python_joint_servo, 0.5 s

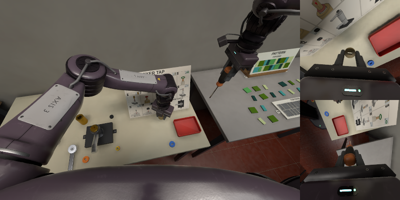R joints 144 43 -145 97 -73 35 -141, 501 -325 382, 0 0 -100, 100 2 0, 29. L joints 86 -6 -117 71 -63 5 -39, 456 -71 92, 0 0 -100, -48 -88 0, 34. Torso joints 854. Base. Head 0 55. Camera 131 -4 734, 57 0 -82, 0 -100 0
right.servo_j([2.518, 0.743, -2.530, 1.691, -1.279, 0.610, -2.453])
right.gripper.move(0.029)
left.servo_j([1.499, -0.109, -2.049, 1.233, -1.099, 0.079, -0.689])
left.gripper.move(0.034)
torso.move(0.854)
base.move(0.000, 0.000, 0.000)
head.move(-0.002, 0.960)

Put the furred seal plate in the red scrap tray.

right.servo_j([2.512, 0.729, -2.521, 1.689, -1.279, 0.613, -2.441])
right.gripper.move(0.000)
left.servo_j([1.500, -0.094, -2.049, 1.244, -1.093, 0.077, -0.693])
left.gripper.move(0.000)
base.move(-0.008, -0.066, -0.205)
